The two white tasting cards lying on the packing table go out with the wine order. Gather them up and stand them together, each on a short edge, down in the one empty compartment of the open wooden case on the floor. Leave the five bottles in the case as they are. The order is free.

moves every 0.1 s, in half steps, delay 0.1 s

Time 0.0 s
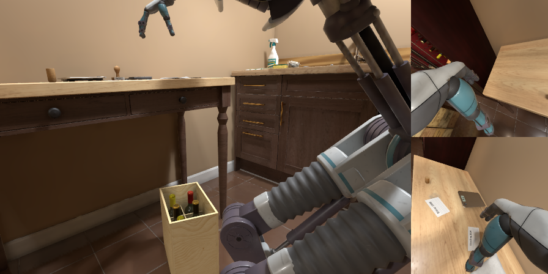C515 R444448532500600500400500508119t521486652i530630654m506630655e570361489 L358437386500600500600500491119t522514652i530370654m506370654e410417277

hold
R500500500500492500500t500503501i500497501m500496500
R498502500500480500500t500507501i500493501m500493500
R497506505500466500500t500510501i500490501m500490500
R493510509500454500500t500510500i500490500m500490500
R488516512498448500500t500510500i500491500m500489500
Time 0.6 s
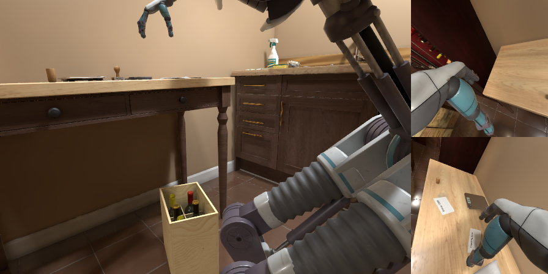C515 R444448532499600501400499490105t522496653i530620655m506621654e571368495 L358437386500600500600500491119t522514652i530370654m506370654e410417276

R482520515498446498500t500505501i500498500m500498500
R480524515500446498500t500517501i500490501m500494500e460592569
R478528517500448500500t500502500i500499500m500498500
R477534522500448500500t500503500i500498500m500497500
R475536522500448498500t501512499i500492499m500494499
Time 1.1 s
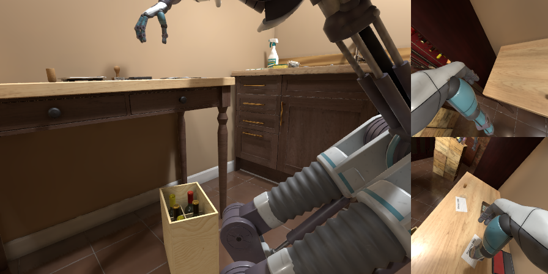C515 R439454537499600500417499444083t521509654i530611655m506612654e564392513 L358437386500600500600500491119t522514652i530370654m506370654e410418276

R473538522500446498500t500496499i500501499m499500500
R471542523500446498500m500502500
R476538518500458498500
R488528512502474498500i500502500
R493514507502482500500e470544513
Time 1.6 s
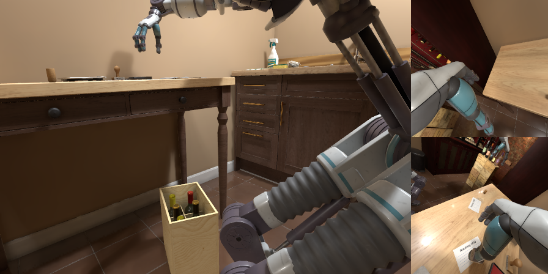C515 R433464543500600500450500413087t521504653i530612654m506612654e544416525 L358437387500600500600500491119t522514652i530370654m506370654e410418277

R494510503500484500500e474552512
R493514505500486500500e477552510
R493516509500488498500e477534506
R493516509500486498500
R495514507502484500500
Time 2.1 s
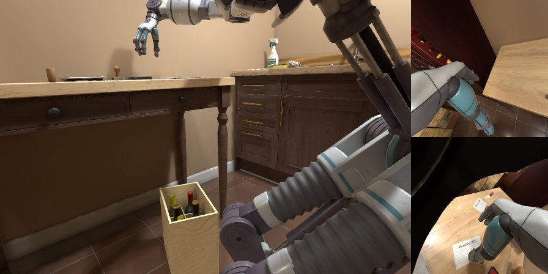C515 R431467544500600499461499408088t521504653i530612654m506612654e538426527 L358437386500600500600500491119t522514652i530370654m506370654e410418277

R493516505502482500500
R491518507500480500500e466450491
R489522508500478500500e462450490
R489522508500478500500e460454488
R489526510500474500500e449456486
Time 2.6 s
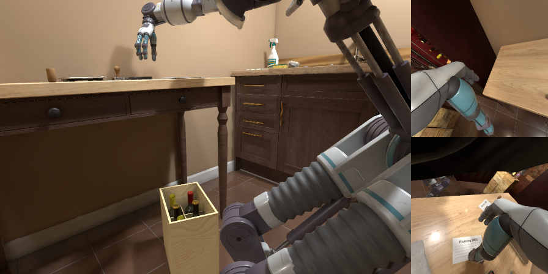C515 R429473546500600500481500402088t521504653i530612654m506612654e527415525 L358437386500600500600500491119t522514652i530370654m506370654e410417277

R490536512502466500500e433454482
R487542510502458500500e424460479
R485548508500452500500e420478480
R489552508500452500500e427496485
R495546507500460500500e448502488
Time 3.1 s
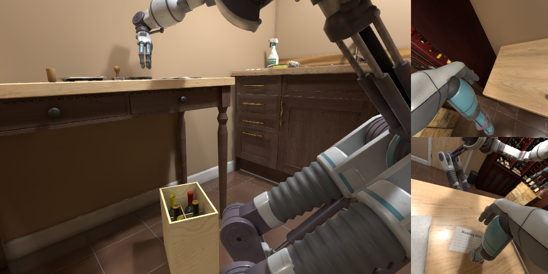C515 R426485549500600499519499402088t521504653i530612654m506612654e508408521 L358437386500600500600500491119t522514652i530370654m506370654e410417277

R499530504502470500500
R500514500
hold
R500500500500500500500
hold
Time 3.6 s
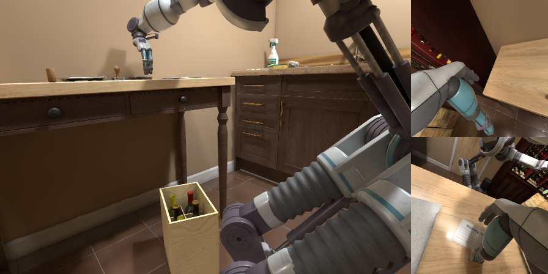C515 R425489549500600500533500405088t521504653i530612654m506612654e503408519 L358437386500600500600500491119t522514652i530370654m506370654e410417276

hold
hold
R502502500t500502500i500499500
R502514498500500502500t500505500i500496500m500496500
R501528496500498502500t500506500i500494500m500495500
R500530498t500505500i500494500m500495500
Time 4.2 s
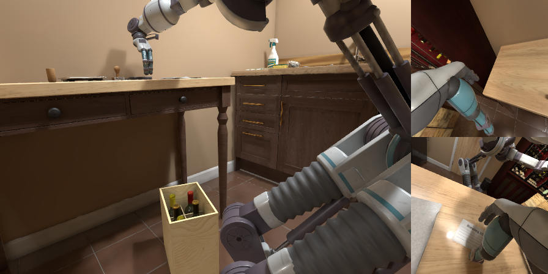C515 R425491549499600500533500406083t521507653i530610654m506610654e504409520 L358437386500600500600500491119t522514652i530370654m506370654e410417276

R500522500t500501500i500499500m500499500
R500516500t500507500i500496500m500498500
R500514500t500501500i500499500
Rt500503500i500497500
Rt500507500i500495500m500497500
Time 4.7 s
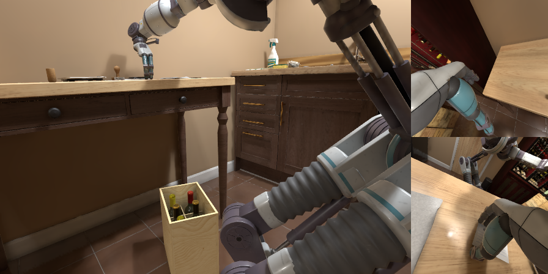C515 R426495548499600500534500406074t521511653i530605654m506606654e502410520 L358436386500600500600500491119t522514652i530370654m506370654e410417276

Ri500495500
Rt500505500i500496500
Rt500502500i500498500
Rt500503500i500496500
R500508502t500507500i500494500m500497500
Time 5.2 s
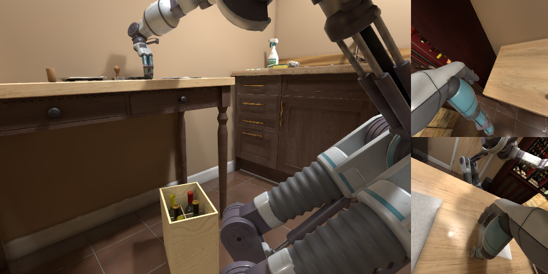C515 R425495548500600500533500406070t522514653i530604654m506604654e503410520 L358437386500600500600500491119t522514652i530370654m506370654e410417276

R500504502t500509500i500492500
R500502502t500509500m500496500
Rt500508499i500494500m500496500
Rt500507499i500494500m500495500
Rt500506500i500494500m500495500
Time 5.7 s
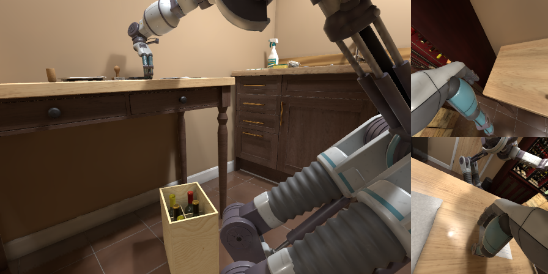C515 R425495548500600500533500406054t522524653i530596654m506599654e503410520 L358437386500600500600500491119t522514652i530370654m506370654e410417277

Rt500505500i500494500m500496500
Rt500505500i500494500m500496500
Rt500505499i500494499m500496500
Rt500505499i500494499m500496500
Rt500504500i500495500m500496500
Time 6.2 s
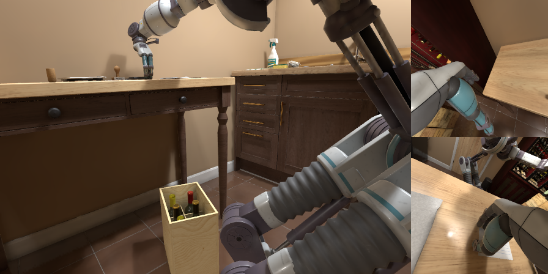C515 R425495548500600500533500406038t522532652i530588654m506592654e503410520 L358437386500600500600500491119t522514652i530370654m506370654e410417277

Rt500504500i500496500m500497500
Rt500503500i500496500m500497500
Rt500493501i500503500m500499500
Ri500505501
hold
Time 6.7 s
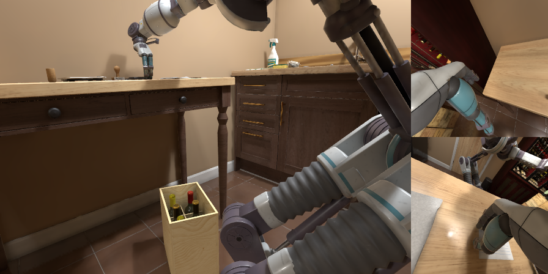C515 R425495548500600500533500406031t522535652i530584654m506588654e503410520 L358437386500600500600500491119t522514652i530370654m506370654e410417277

R498492500t499492501i500508501m500503501
R496482499t499489501i500512501m500507501
R489472496500498500500t500489500i500511500m500510500
R480468491500494500500t500490500i500508500m500511500
R474472488500488500500t500491500i500507500m500511500
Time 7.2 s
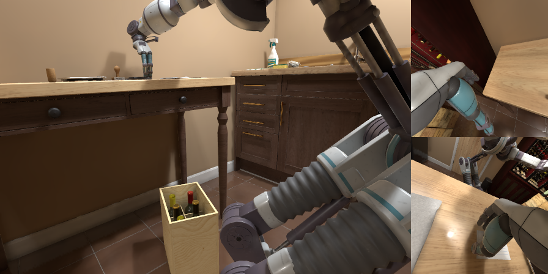C515 R424491548499600500534500406059t521518653i530599655m506597655e501408519 L358437386500600500600500491119t522514652i530370654m506370654e410417277

R470480486500484500500t500491500i500508500m500510500
R466486487500484500500
R466490487500484500500
R468494487500484500500
R470496488500484500500
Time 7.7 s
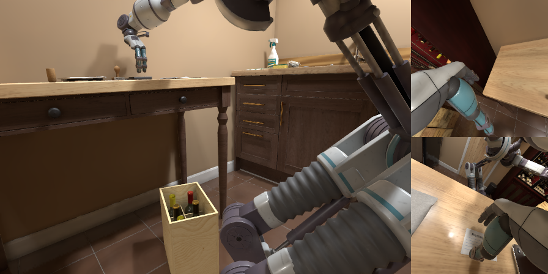C515 R416486545499600500547500412079t521508653i530608655m506608654e490405514 L358437386500600500600500491119t522514652i530370654m506370654e410417277

R474502490502484500500
R478506491502484500500
R485506494500486500500
R493506497500488500500
R498504498
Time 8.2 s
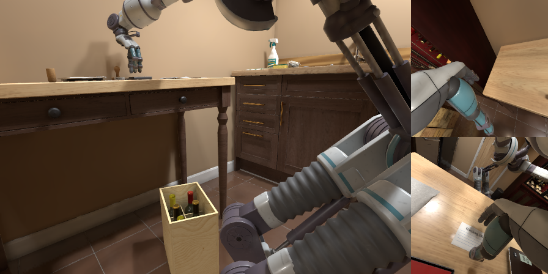C515 R410487542500600500559500419079t521508653i530608655m506608654e483405511 L358437386500600500600500491119t522514652i530370654m506370654e410417277

R500502500500498500500
hold
hold
R498520500500498500500t500501500m500499500
R496538501500496500500t500503500i500497500m500497500
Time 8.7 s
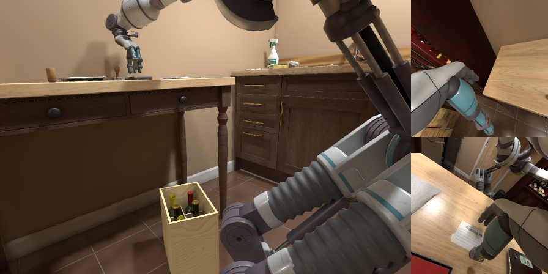C515 R410487542500600500561500421079t521508653i530608655m506608654e482406511 L358437386500600500600500491119t522514652i530370654m506370654e410417276

R496538501i500500499m500499500
R498526500t501506500i500498500m500498500
R500518500t500501500
R502512500t500501500i500498500
R500510500t500498500
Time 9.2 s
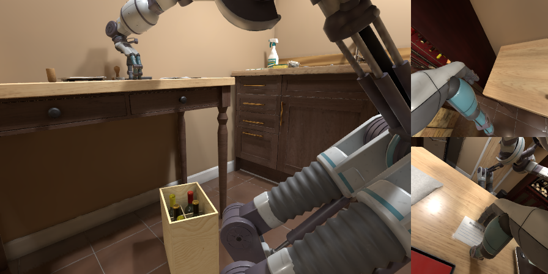C515 R409495542500600500562500422072t521512653i530605655m506605654e480409511 L358437386500600500600500491119t522514652i530370654m506370654e410417277

hold
Ri500499500
Rt500498500
R500508502t500501500i500498500m499498500
R500506502t500504500i500494500m499495500
R498504502t500508500i500491500m500492500
Rt500511500i500489500m500489500
Rt500511500i500488500m500489500
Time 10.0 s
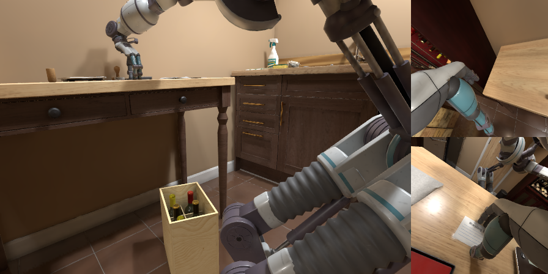C515 R409495542500600500562500422063t522516653i530599655m506599654e480409510 L358437386500600500600500491119t522514652i530370654m506370654e410417277

Rt500510500i500495500m500495500
Rt500498500i500496500m500495500
Rt500500499i500499500m500499500
Rt500504499i500497500m500498500
Rt500509499i500495499m500497499
Rt500510499i500494499
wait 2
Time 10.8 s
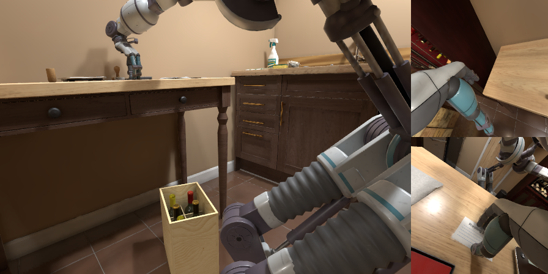C515 R409495542500600500562500422052t521520653i530591655m506593654e480409510 L358437386500600500600500491119t522514652i530370654m506370654e410417277

R508494501500502500500
R522482501500508500500
R549472503500522500500
R573470503500534500500e616498545
R581478502500532500500e627516549
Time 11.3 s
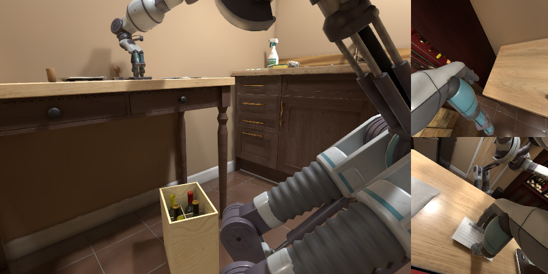C515 R416491542500600500553500415052t521520653i530591655m506593654e488406513 L358437386500600500600500491119t522514652i530370654m506370654e410417277

R575486501498526500500e615522539 L502498502
R565490500498522500500
R555494500500516498500 L498504500
R547496501500512498500
R543496502498510498500
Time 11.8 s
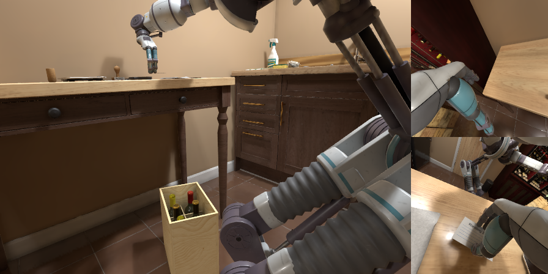C515 R434487542499600501534501406052t521520653i530591655m506593654e517411523 L358437386500600500600500491119t522514652i530370654m506370654e410418277

R543498502498510498500 L500500500
R538498500500510498500
R534498499500510500500e545516505
R532498499500508500500e536490499
R535496501500508498500e531470493
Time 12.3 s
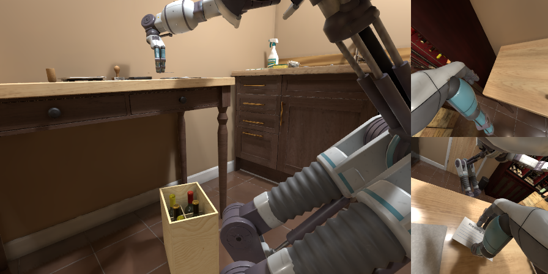C515 R444487543499600500525501403052t521520653i530591655m506593654e532420526 L358437386500600500600500491119t522514652i530370654m506370654e410418277

R534498499500508498500e527458490
R541498502500510500500e528438484
R563496502500514500500e541420476
R583494501500520500500
R593496500498522500500
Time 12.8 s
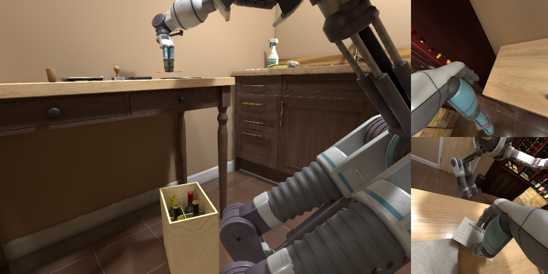C515 R457486543500600501515501401052t521520653i530591655m506593654e541406522 L358437386500600500600500491119t522514652i530370654m506370654e410418277

R595498502498522498500
R596502504500522498500
R594504504500522498500
R593504502500524500500
R595504502500524500500
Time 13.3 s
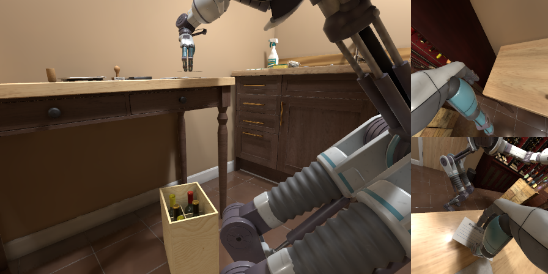C515 R485487543499600501491500400052t521520653i530591655m506593654e562386511 L358437386500600500600500491119t522514652i530370654m506370654e410418277

R595506502500526498500e559470463
R593510502498528498500
R591516502498534500500
R585520501500536500500
R561522501500532498500e549498476
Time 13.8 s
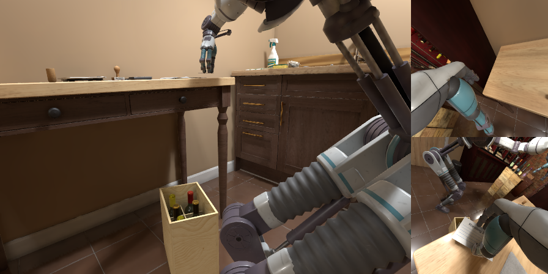C515 R509491544499600500463500407052t521520653i530591655m506593654e577379500 L358437386500600500600500491119t522514652i530370654m506370654e410418277

R535522501500524498500e537510488
R512516500
hold
R498498500
hold
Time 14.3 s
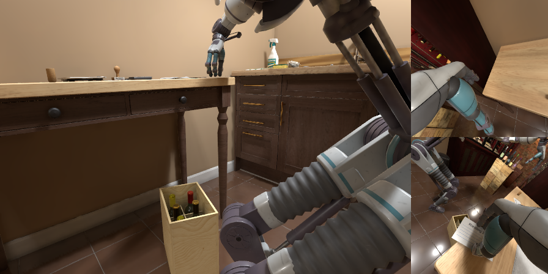C515 R514494544500600500454500411052t521520653i530591655m506593654e582380499 L358437386500600500600500491119t522514652i530370654m506370654e409418277

hold
R500500502
hold
R498500500
R498500500500502500500
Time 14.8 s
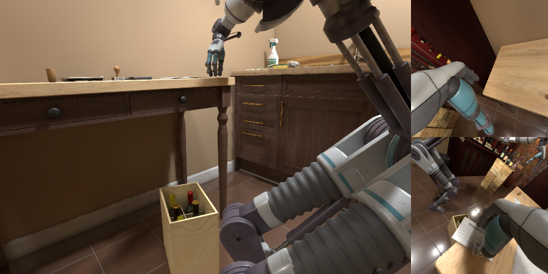C515 R514494544500600500454500411052t521520653i530591655m506593654e582380499 L358437386500600500600500491119t522514652i530370654m506370654e410418277

hold
R500500500
hold
R504502497
R507504493
R507506493
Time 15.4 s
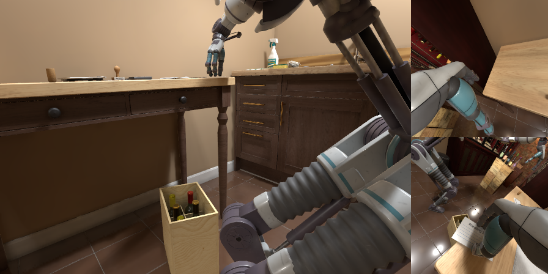C515 R514494544500600500453500412052t521520653i530591655m506593654e582380499 L358437386500600500600500491119t522514652i530370654m506370654e409418277

R504506497
R502506500
hold
hold
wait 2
R500498502t501509499i500495499m500497499
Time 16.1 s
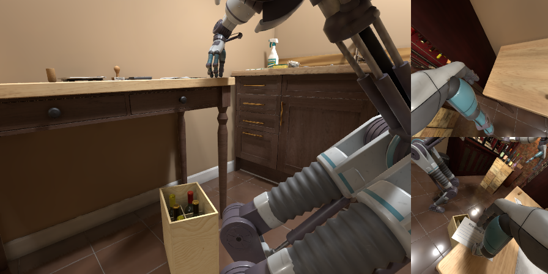C515 R515495543500600500453500412052t521520653i530591655m506593654e582380499 L358437386500600500600500491119t522514652i530370654m506370654e409418277

R501496504t501502500i500502500m500503500
R503496504t500491500i500514500m500513500
R503496504t500484500i500520500m500514501
R503494504i500517500m500515500
R501490504
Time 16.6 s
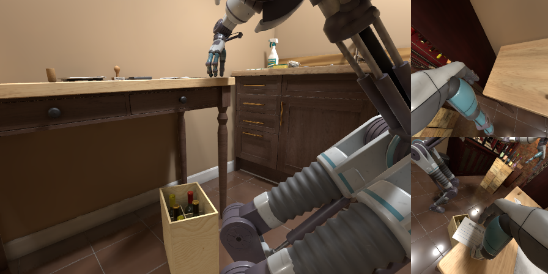C515 R515494544500600500453500412081t521507653i530609655m506608655e582380498 L358437386500600500600500491119t522514652i530370654m506370654e409418277

R500484502t500497500
R500478498500498500500
R493470495500486500500
R482462489500474500500
R456458476500462500500
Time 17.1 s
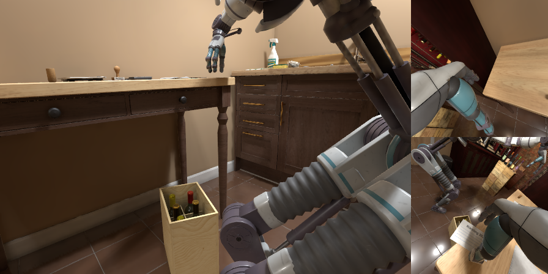C515 R514488543500600500459500409088t521504653i530612655m506612654e582378497 L358437386500600500600500491119t522514652i530370654m506370654e410418277

R429456462500456500500e470498515
R414462450500456498500e463502522
R409470447500462498500
R407480447498466500500
R405484448498470500500
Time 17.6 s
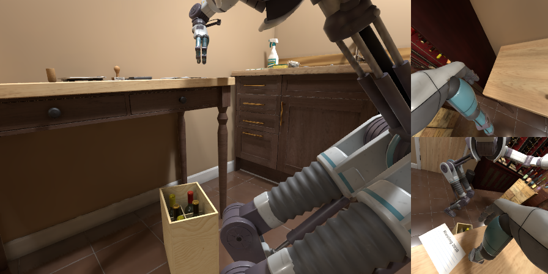C515 R492478531500600501498501400088t521504653i530612655m506612654e571378503 L358437386500600500600500491119t522514652i530370654m506370654e410418277

R405488446498472500500
R405490446500472502500
R407494445498472502500
R407496447498474502500e437542538
R405498448498474500500e433548539
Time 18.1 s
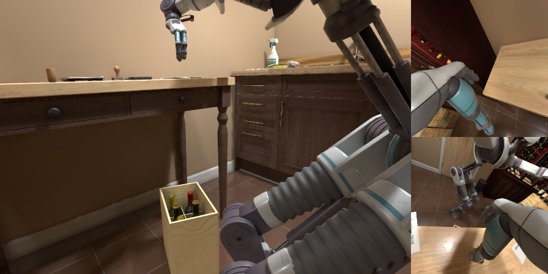C515 R467475516500600500524500403088t521504653i530612655m506612654e554384511 L358437386500600500600500491119t522514652i530370654m506370654e410418277

R407500447500474500500
R416502452500478502500e432552535
R427502457498482502500e442558531
R436502463498482502500
R438504465500482502500
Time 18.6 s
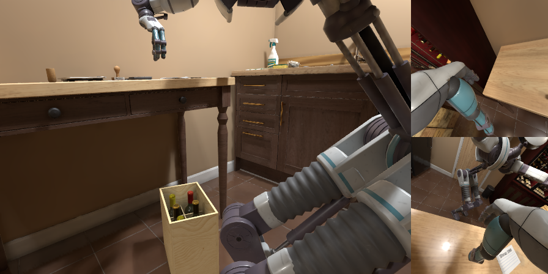C515 R447475505501600500542500409088t521504653i530612655m506612654e539395519 L358437386500600500600500491119t522514652i530370654m506370654e410418277

R438504467500482502500
R440504465498482502500e422466482
R435506461498480502500e408444466
R427508459500478502500e399450461
R420514456500474502500
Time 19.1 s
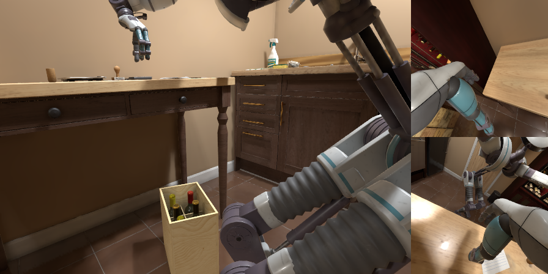C515 R429477494501600500559500420088t521504653i530612655m506612654e512389514 L358437386500600500600500491119t522514652i530370654m506370654e409418277

R414518452500468502500
R412526453500462502500
R416536452500454502500
R435540461500456502500
R462534477500464502500
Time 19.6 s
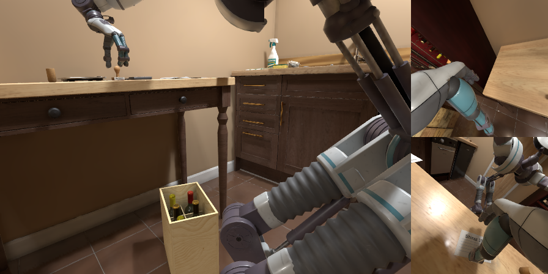C515 R407485482501600500584499446088t521504653i530612655m506612654e481387501 L358437386500600500600500491119t522514652i530370654m506370654e409418277

R485522494498476502500
R498510500
R502502500500498502500
hold
hold
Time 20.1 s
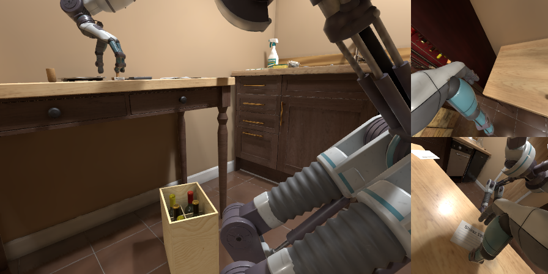C515 R405488481500600500589500455088t521504653i530612655m506612654e477387499 L358437386500600500600500491119t522514652i530370654m506370654e410418276

hold
hold
R503498504
hold
hold
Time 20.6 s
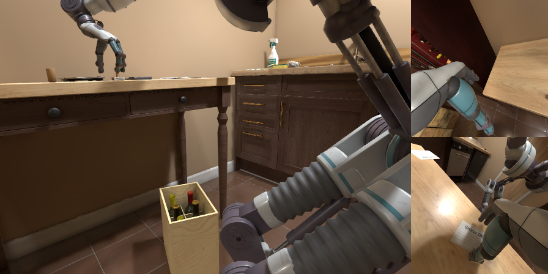C515 R406487481500600500589500455088t521504653i530612655m506612654e478387499 L358437386500600500600500491119t522514652i530370654m506370654e409418277

hold
R500518500500498500500t500503500i500497500m500496500
R502534500t500505500i500495500m500495500
R502534500i500495500m500495500
R500524500t500504500i500496500m500496500
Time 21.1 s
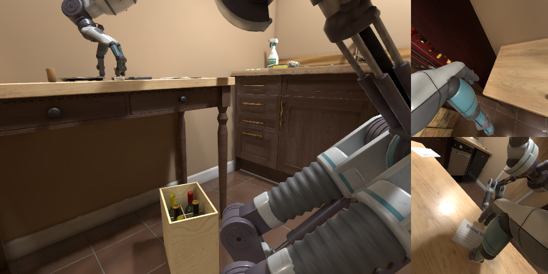C515 R406492481500600500590500456081t521507653i530608655m506608654e477388499 L358437386500600500600500491119t522514652i530370654m506370654e409418277

R500518500t500501500i500499500m500499500
R500514500t500504500i500497500m500498500
Rt500502500i500499500
R500506500i500498500
Rt500506500i500496500m500497500
Rt501510500i500493500m500496500
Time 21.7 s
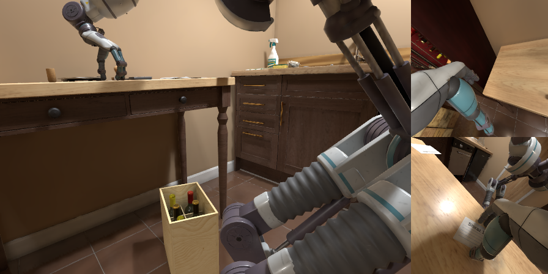C515 R406495481500600500590500456074t521510653i530605655m506605654e476390500 L358437386500600500600500491119t522514652i530370654m506370654e409418277

hold
Rt500509500i500493500m500496500
R500504500t500508500i500493500m500495500
Rt500508499i500493499
Rt500508499i500493499m500495499
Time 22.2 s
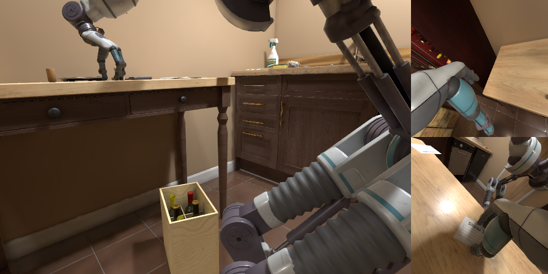C515 R406495481500600500590500456058t522520653i530597655m506599654e476390499 L358437386500600500600500491119t522514652i530370654m506370654e409418277

Rt500507499i500494500m500495500
Rm500495500
hold
R500504502t500506499
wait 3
R505492505500502500500
R514480512500506500500
